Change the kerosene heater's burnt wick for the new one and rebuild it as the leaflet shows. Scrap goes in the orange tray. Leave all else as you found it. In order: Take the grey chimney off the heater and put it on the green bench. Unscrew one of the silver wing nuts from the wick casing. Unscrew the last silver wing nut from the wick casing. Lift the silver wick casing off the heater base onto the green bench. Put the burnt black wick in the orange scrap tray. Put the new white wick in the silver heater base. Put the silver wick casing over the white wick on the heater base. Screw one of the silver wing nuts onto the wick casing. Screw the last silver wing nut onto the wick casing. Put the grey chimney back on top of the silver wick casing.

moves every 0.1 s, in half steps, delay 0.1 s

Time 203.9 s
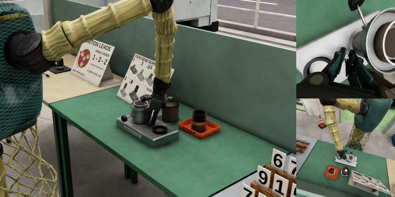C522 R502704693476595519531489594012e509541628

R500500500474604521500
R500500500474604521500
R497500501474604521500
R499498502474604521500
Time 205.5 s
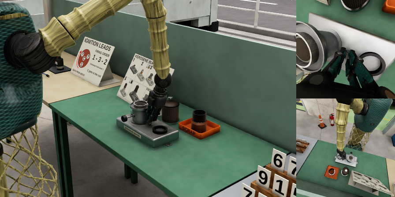C522 R503701692475595519562530428012e496530655

hold
R499498497
hold
hold
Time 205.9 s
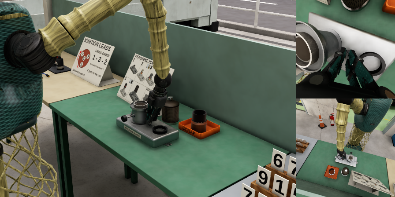C522 R503700692475595519562530428012e496530655

R498498499511458491500
R498498499520416484500
R501498498526400479500
R500498500526398479500
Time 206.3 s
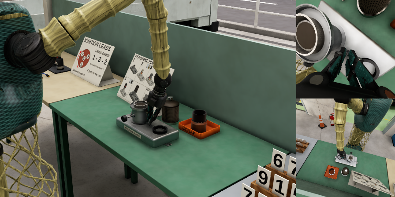C522 R503700692476595519591529470012e499531648

R500500500526398481500
R499500502526398481500e525516447
R497500501526400479500
R498498499526400479500
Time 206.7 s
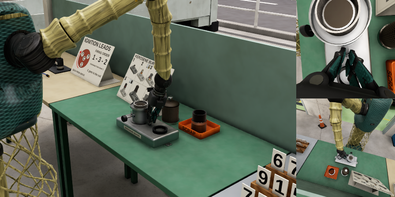C522 R503700692475595519587513547012e504534637

R498498499526400479500e521520446
R499498502526400481500
R500500500524400481500e522528444
R500500500524398479500
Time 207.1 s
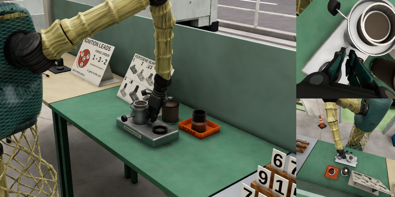C522 R503700692475595519540493591012e507537629

R497500501526398479500
R497498501526400481500
R498500499526400481500e520542437
R500500500526398479500
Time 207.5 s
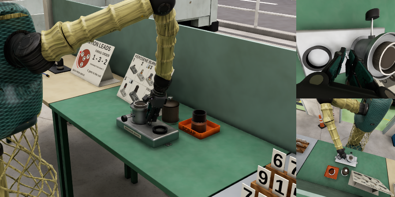C522 R503700692475595518456472585012e513546613

R500500500526398479500e517548434
R498500499526400479500
R498500499526400481500
R497498501526400481500e509548448
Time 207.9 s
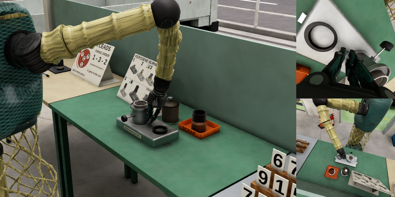C522 R503700692475595519407471525012e516556600

R497500501526400479500
R498500499526398479500e506542460
R498500499526398479500
R499498502526398479500e504538465
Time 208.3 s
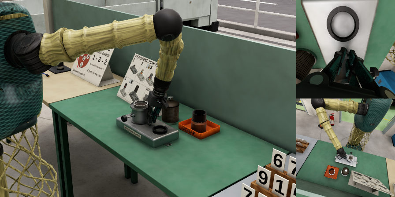C522 R503700692476595519415488449012e517565592

R497498501526398479500
R498500499526398481500
R498500499526400481500e501530479
R499500502526400479500
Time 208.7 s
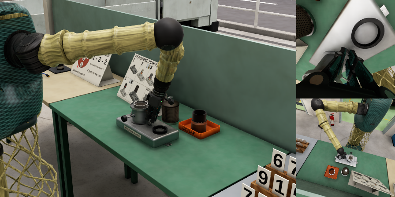C522 R503700692475595518464509407012e517570587

R499500502526398479500
R497498501526398479500e500522483
R498500499526398479500
R498502499526404481500
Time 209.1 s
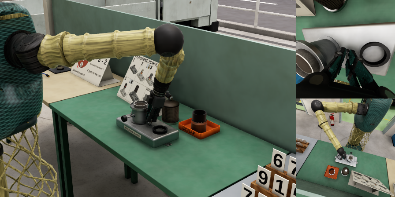C522 R503700692476595519548528417012e517576583

R494514504517440489500
R491526507
R494520506500498500500
hold
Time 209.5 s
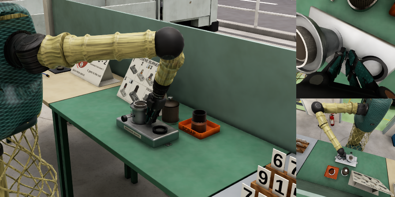C522 R502704692475595519570531435012e518577584

hold
hold
R497500501489542507500e500498500
R497500501478582516500
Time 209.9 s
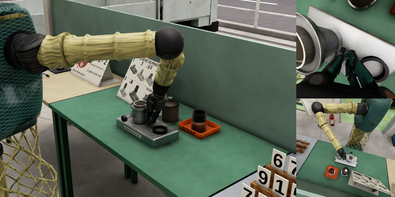C522 R502704692475595519567531432012e518578585

R500500500474598521500
R500500500474600521500e501482511
R500500500474600519500
R498500499474600519500
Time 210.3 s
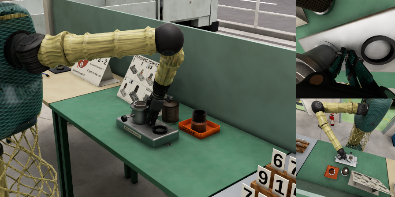C522 R502704693475595519500519402012e518575588

R498500499474600521500e499476521
R498500499474600521500
R498500499474602519500e498472523
R499498502474600519500
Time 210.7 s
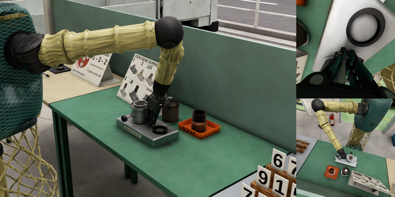C522 R502704692475595519431497427012e518569592

R498498499474600521500
R498498499474600521500e495462539
R497498501474600521500
R497498501474600521500e492460548
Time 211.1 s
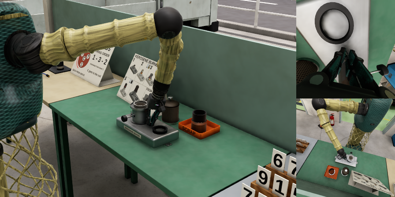C522 R502704692475595519403476496012e517562599

R498498499473600518500
R498498499473600518500e487456555
R499498502474600521500
R499500502476600521500
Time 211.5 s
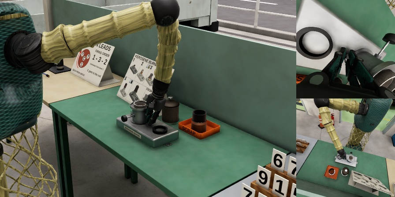C522 R502704692476595519432470567012e515553610

R500500500474600519500
R500500500474600519500
R498500499474598521500
R500500500474598521500
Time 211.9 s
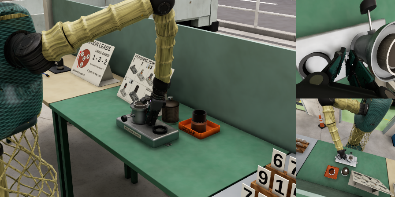C522 R502704693476595519501480598012e511544623

R501500498474600521500e482478551
R498500499474600519500
R498500499474600519500
R497500501474598521500e484486545
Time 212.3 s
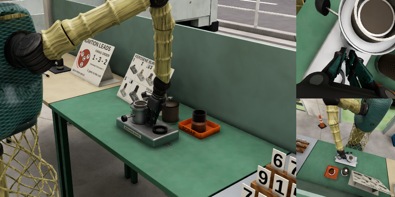C522 R502704692476595519569503572012e507539634

R497500501474598521500
R498500499474600519500
R498498499474600519500
R497498501474600519500
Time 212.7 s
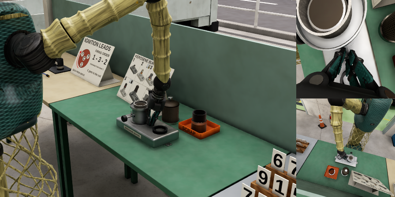C522 R502705692476595519597524504012e503536644

R497498501476598519500e479490543
R498496499477590517500
R503484497486550510500
R506472496497508501500e489476494
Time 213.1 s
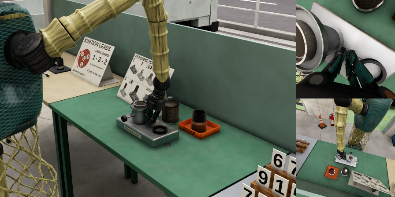C522 R502704692476595519573531438012e499533654

R504476495503492499500
hold
hold
hold
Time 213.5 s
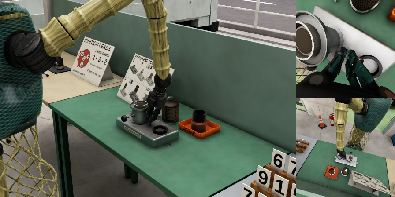C522 R503700691475595519574531440012e497530653

hold
hold
R500500500511458491500
R499500502520416484500
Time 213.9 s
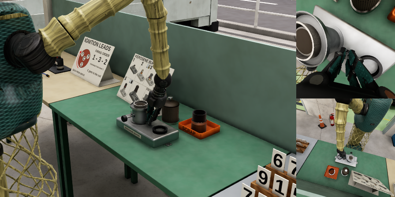C522 R503700691475595519576531443012e497530653

R500500500526400479500
R500498500526398479500
R498498499526398479500e523514447
R499498502524400479500
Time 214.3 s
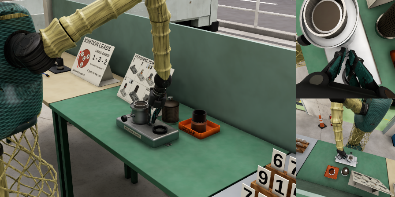C522 R503700691476595519595519526012e503533640

R499500502526400481500
R500500500526398481500e523522445
R498500499526398479500
R498498499526400479500e520526448
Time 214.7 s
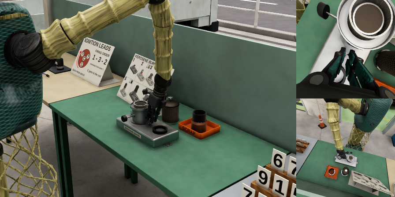C522 R503701692475595519559499581012e506536632

R497498501524400481500e520528441
R499500502524400479500
R500500500526400479500
R498498499526400481500
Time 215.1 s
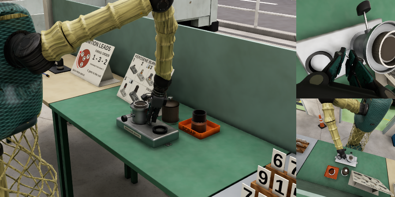C522 R503700692476595519476475594012e511543617

R498498499526398481500
R498500499526398479500e518548434
R498500499526400479500
R498500499526400479500
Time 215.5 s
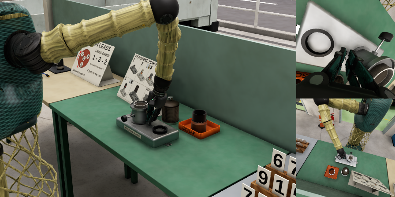C522 R503700691476595519421469554012e514550607

R499500502526398479500e510550446
R497500501526398481500
R499498502526400481500
R497500501526400479500e504540463
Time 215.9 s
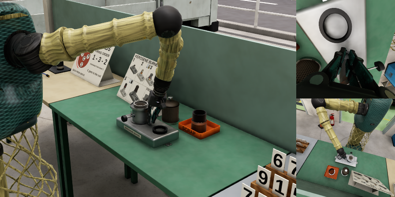C522 R503700692475595518405479478012e516560596

R497500501526398479500
R498500499526398479500
R500498500526398479500e502530471
R498500499526400479500
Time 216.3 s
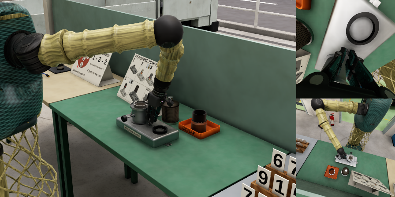C522 R503700692476595519445502416012e517568589

R497500501526398479500
R497500501526398481500e501524485
R499498502526398481500
R500498500526398479500
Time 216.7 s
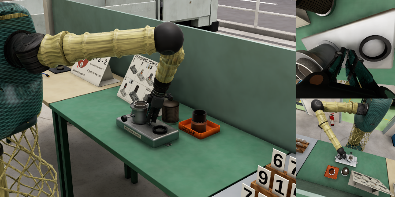C522 R503701692475595518519523405012e517573585

R499498502528400480500e499520485
R497504501526406481500
R495516502515440488500
R492526506506478496500
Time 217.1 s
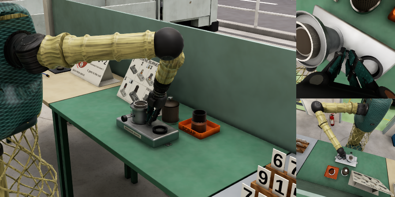C522 R503701692476595519578531445012e517577582

R492520506
hold
hold
hold
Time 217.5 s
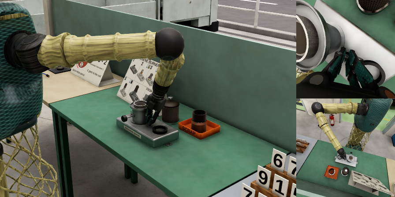C522 R502704692475595519580531449012e518578585

hold
hold
R499500502
hold
R499500502
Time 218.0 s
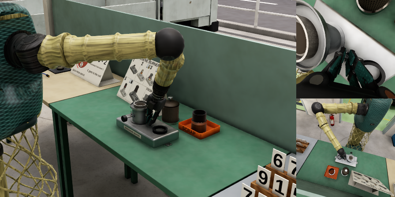C522 R502705693475595519580531449012e518578585

hold
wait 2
R499498502489542509500e501498504
R499500502478584516500
R497500501474600519500e501484511
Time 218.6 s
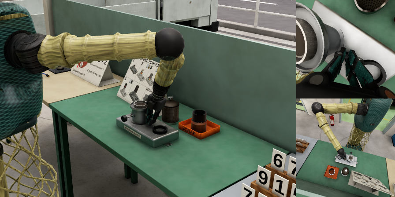C522 R502705693475595519573531439012e518578585

R497498501474602521500
R497498501474602521500
R499498502474602521500e500476519
R497498501474602521500
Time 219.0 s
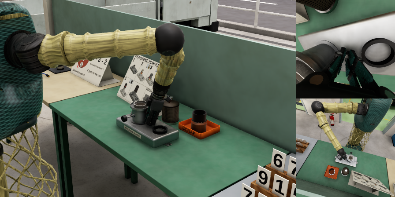C522 R502705693476595519506521402012e518574589

R498498499474600521500e499480521
R500498500474600521500
R500500500474602519500e498470525
R498500499473602518500
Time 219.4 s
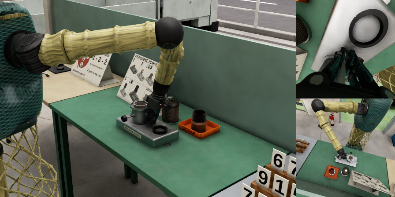C522 R502705693475595519435498424012e518569593

R498500499474602521500
R499498502474602521500e494462540
R497498501474602521500
R497498501474600521500
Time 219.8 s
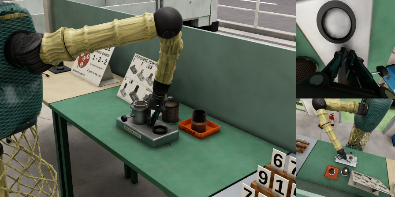C522 R502705693476595519403475502012e517559603

R497498501474600521500e489458557
R499498502472602520500
R498498499474602521500e484458558
R497498501474600521500
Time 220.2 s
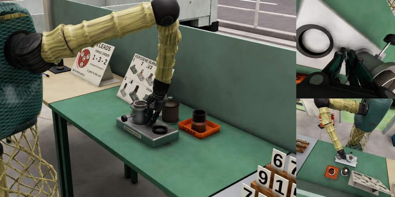C522 R502705693475595519437470571012e514549616

R498498499474600521500e483464555
R499498502474602519500
R499500502474602519500e482474557
R499500502474600521500
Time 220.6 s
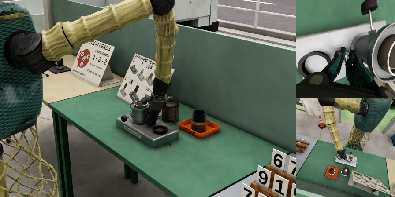C522 R502705693476595519499480598012e511543625

R500500500474600521500
R500498500474600521500
R499498502474600519500
R499498502474602519500e481484544
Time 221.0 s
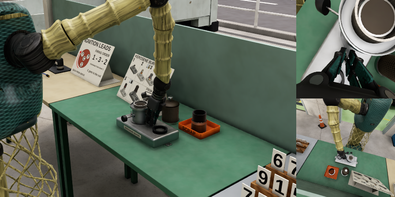C522 R502705693475595519568503573012e507539636

R497500501474602521500
R500500500474600521500
R500500500474600519500
R497500501474600519500
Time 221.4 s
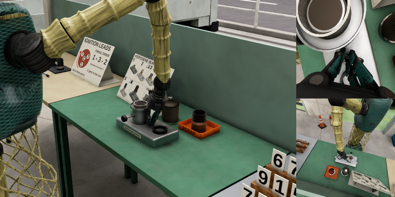C522 R502705693475595519597525504012e503536646

R498498499477592517500e479490542
R501484496486552510500
R505472493497508501500
R503476497503492499500
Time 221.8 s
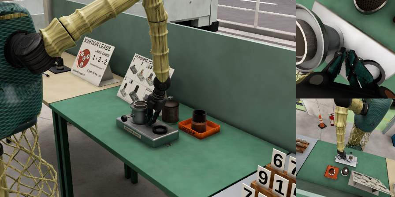C522 R503704692476595519577531444012e498533654

hold
hold
hold
R500500500510458491500
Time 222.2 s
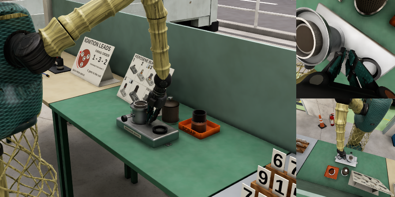C522 R503701692475595519579531447012e497530653

R498498499521416482500
R498498499526398479500
R500498500526398481500e526514443
R501500503526398481500
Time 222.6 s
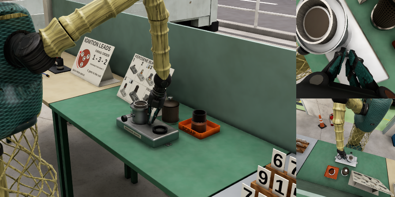C522 R503701692476595519597524505012e502532643

R500500500526398479500
R498498499526400479500
R498498499526400479500
R499498502526400479500e521522446
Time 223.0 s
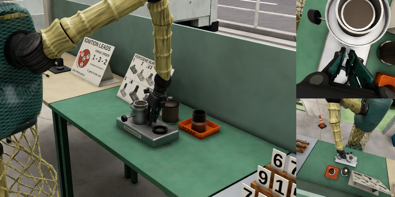C522 R503701692475595519574506567012e505535635

R499500502524400481500
R500500500524398481500e522532444
R498500499526398479500
R498498499526400479500
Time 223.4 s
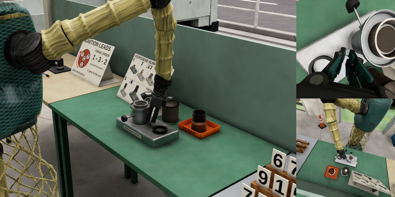C522 R503701692475595518506483598012e509540624

R498498499526400481500
R497500501526400481500e518546434
R498502499526400479500
R500500500526398479500e515548439
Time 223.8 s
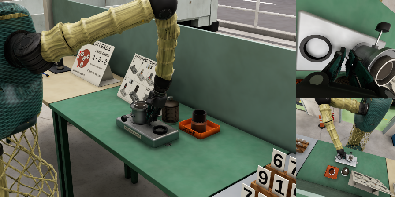C522 R503701692475595519428469563012e514551607

R499498502526398479500
R498500499526400479500e510548446
R498500499526400479500
R498498499526398479500e506544460
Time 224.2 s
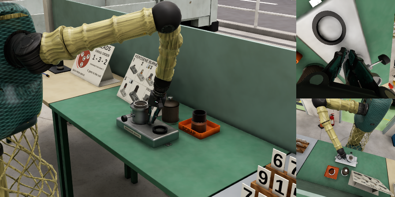C522 R503701692476595519403477490012e516561596

R497498501526398481500
R497500501526400481500e504538465
R499500502526400479500
R498500499526398479500
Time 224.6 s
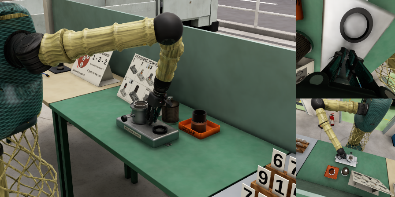C522 R503701692475595519429495429012e517567590

R498500499526398479500e501526479
R497500501526398479500
R497498501526398479500e500528481
R499498502526398479500
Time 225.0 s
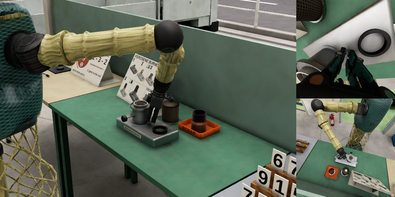C522 R503701692476595518499519402012e517572586

R498500499526400481500
R500500500526400481500e500520483
R498502499524406481500
R495514502517440489500
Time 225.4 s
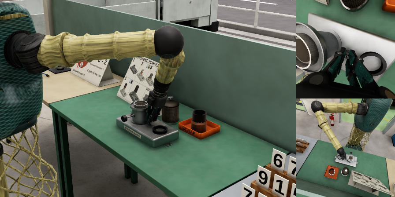C522 R503701692476595518574531440012e517578582

R491526507508478496500
R494522506
hold
R498500499500500500500
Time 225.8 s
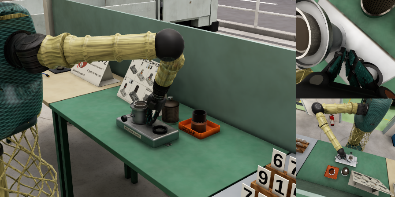C522 R502705693475595519585531456012e518579585

hold
R497500501498504499500
R499498502489538507500
R499498502480576514500e501490504
